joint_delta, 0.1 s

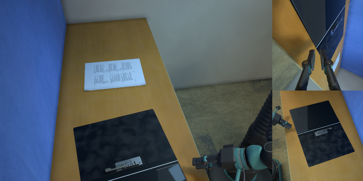R joints -48 -15 108 -53 74 -12, 440 158 806, 74 -33 -59, 57 -17 81, 13. Torso joints 52. Camera 706 507 1540, -11 -70 -71, -99 16 0

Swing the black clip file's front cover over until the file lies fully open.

R500500500500500500540
